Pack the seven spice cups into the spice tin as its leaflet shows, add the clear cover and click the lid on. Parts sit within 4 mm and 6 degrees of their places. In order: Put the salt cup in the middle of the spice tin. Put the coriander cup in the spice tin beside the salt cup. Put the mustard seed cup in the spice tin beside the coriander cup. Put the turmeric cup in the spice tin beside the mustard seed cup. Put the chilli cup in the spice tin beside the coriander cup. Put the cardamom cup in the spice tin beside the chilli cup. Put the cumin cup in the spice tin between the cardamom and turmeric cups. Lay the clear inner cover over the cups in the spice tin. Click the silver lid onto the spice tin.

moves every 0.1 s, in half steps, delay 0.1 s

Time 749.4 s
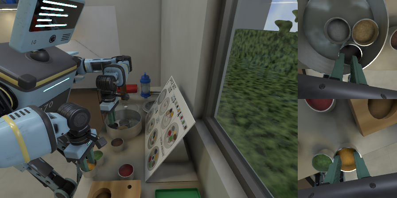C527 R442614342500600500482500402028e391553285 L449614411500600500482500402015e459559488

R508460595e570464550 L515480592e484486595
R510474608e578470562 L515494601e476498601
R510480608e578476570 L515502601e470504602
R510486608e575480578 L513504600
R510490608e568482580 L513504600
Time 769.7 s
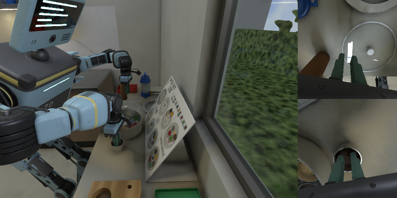C527 R460625378500600500482500402018e422554313 L460610486500600500482500402015e422560553

hold
R500486500
R500462502
R499434506500498500500e496462501
R500414510500494500500e495450507 Le500500500
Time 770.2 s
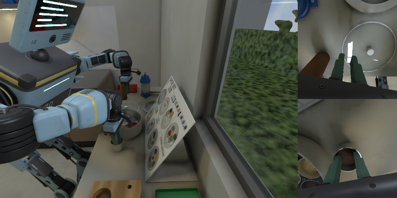C527 R460621378500600500482500402028e422552313 L460610486500600500482500402015e422560553

R502412533500490500500
R502434564500490500500
R505460589500492500500
R505488603500492502500
R504504607500490500500e537496593
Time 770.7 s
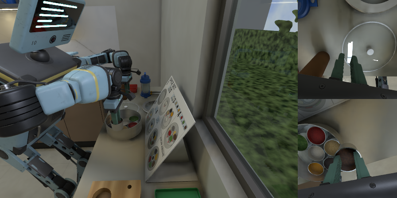C527 R461602391500600500489500401028e425542323 L460610486500600500482500402015e422560553

R504510605500490500500
R505510603500492500500
R505510601500492498500
R503508588500492498500
R502506565
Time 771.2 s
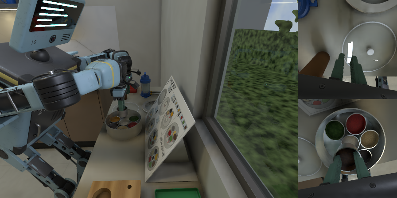C527 R462604420500600500498499400028e434543350 L460610486500600500482500402015e422560553

R501504539
R501502515
hold
hold
hold
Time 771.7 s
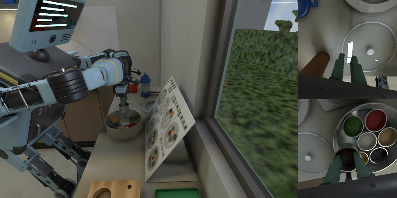C527 R462605430500600500500500400028e435545359 L460610486500600500482500402015e422560553

hold
R502520500
R502542502
R500556502
R500560500e504524503
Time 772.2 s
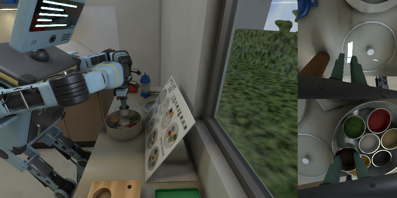C527 R463611430500600500500500400028e435547359 L460610486500600500482500402015e422560553

R500552500
R500540500
R500530500
R500520500
R500508500
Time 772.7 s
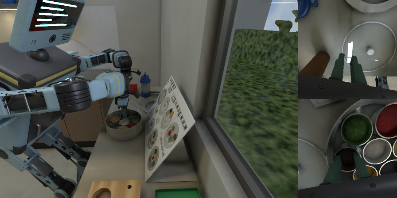C527 R463623430500600500500500400028e436553360 L460610486500600500482500402015e422560553

hold
hold
R500500500502500500490 L500500500500500500535
R500500500502500500490
R500500500500500500490
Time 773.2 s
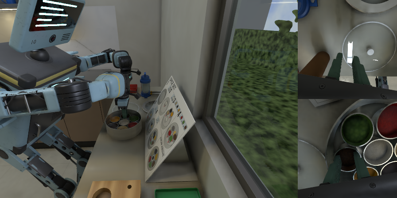C527 R463624430500600500500500400021e436554360 L460610486500600500482500402030e422560553

R500500500500500500497
hold
hold
R498486500 L498508487
R497462495 L494522468
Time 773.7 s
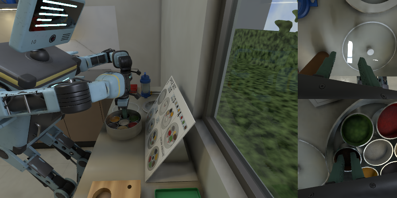C527 R462624430500600500500500400015e436554359 L460610486500600500482500402050e422560553

R494442480500502500500 L490536447
R484434456500506500500 L487546430
R474442434500508500500 L487544432
R465466416500508500500 L488534447500498502500e537510466
R461488407500508502500 L492522466e525504476
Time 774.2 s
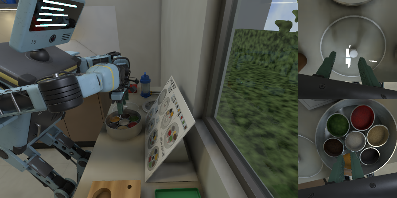C527 R458609419501600501496501400015e434546349 L457620470500600500482500402050e432563545

R460500403500508502500e470488403
R460506403498508502500e464490403
R460504403500508500500e457498404 L500498500
R458506400500508502500e451504405
R460506401500506502500e444502410
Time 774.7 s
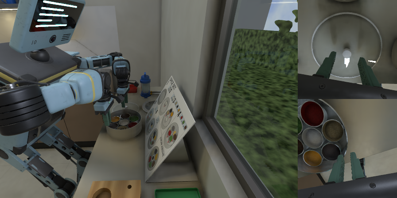C527 R447609393501600501488501401015e425543322 L457622468499600500483500402050e435564542

R461506405500506502500
R461504409498508502500
R467504420498506500500
R475504440
R486502465
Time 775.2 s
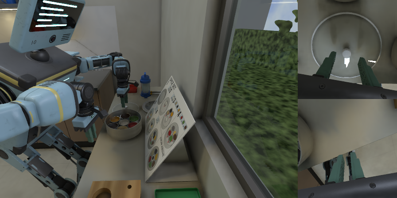C527 R437610368501600501482501402015e408545299 L457622467499600500483500402050e435564542

R494500487500500502500
hold
hold
hold
L502516502
L505532505500500498500
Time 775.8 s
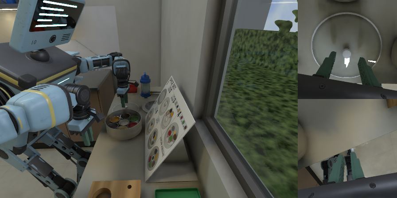C527 R435610366500600501482501402015e404546295 L457622467499600500483500402050e435564542

L504534503
L502526500
L500514500
hold
L500500500
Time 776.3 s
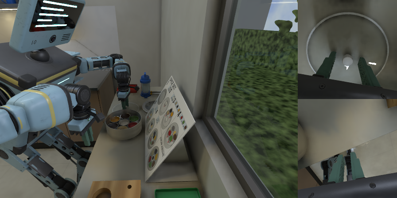C527 R435610366500600501482501402015e404546295 L457629468500600500483500402050e435567542

hold
L500500500500500500465
hold
hold
hold
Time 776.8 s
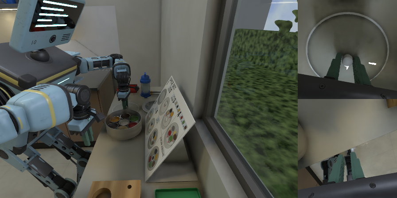C527 R435610366500600501482501402015e404546295 L457629468500600500483500402021e435567542

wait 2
L500496500500502500494
L500474498
L501446496500500500500
L502422490
L502408480e516458483
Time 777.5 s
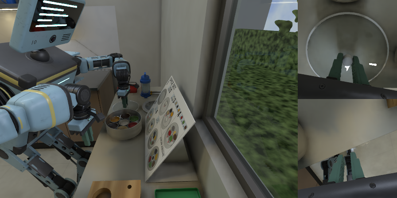C527 R435610366500600501482501402015e404546295 L457624468500600500482500402021e435565542

L506420450e537460458
L507444420e554468433
L509476402
L510496396
L508510394
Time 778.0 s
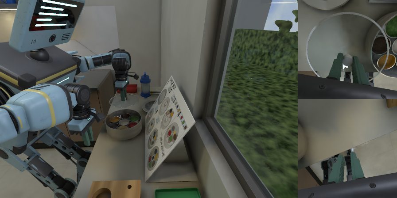C527 R435610366500600501482501402015e404546296 L459606452500600500482500402021e446556527

R500500500 L508510394
L510510398e533498403
Re500496502 L508510404e524494405
L507508422
L504504448
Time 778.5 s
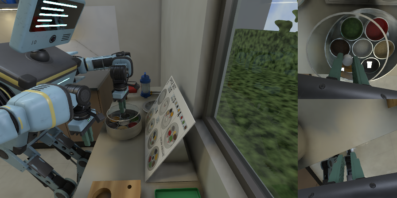C527 R435610365500600501482501402015e404546296 L461609423499600501482501402021e457557500

L501502476
L502500492
hold
hold
L500516502
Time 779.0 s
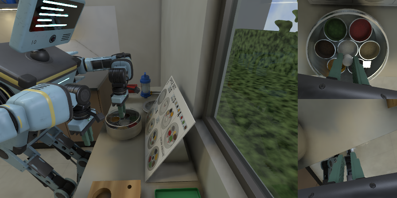C527 R435610366500600501482501402015e404545296 L461609416500600500482500402021e458557493

L502532502
L502534500
L500528500
L498522500
L500516500
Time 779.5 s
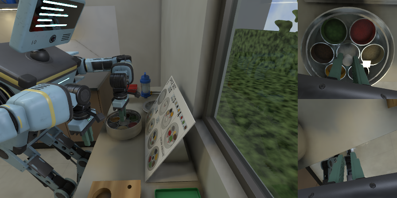C527 R435610366500600501482501402015e404545296 L462616416500600500482500402021e458561493

L500508500
hold
hold
L500502500500500500539
hold
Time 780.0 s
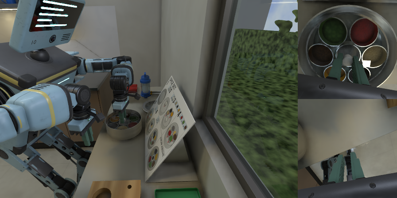C527 R435610366500600501482501402015e404545296 L462618416500600500482500402021e458562493

hold
hold
hold
hold
L502486500
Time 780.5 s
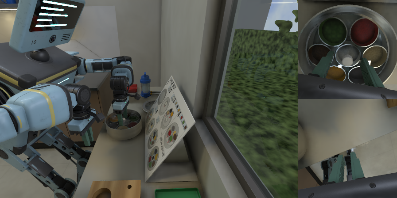C527 R435610366500600501482501402015e404545296 L462619416500600500482500402060e458562493

L504460503
L515444517
L533444541e494466533
L553460563
L565482576
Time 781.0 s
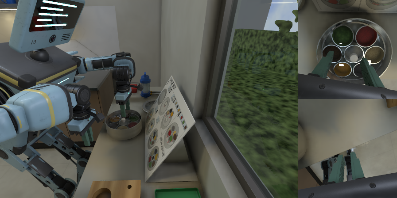C527 R435610365500600501482501402015e404545296 L467607422500600500482500402060e458557497

L570494581
L572498583
L571500585
L571504585e483496544
L570512583
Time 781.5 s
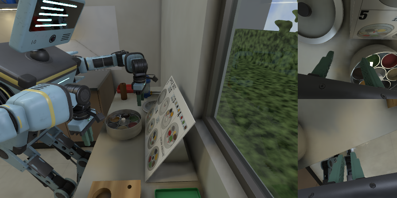C527 R435610365500600501482501402015e404545296 L486606445499600500482500402060e453557513

L568522580
L566534578502500498500
L562542571
L551544561
L538536546
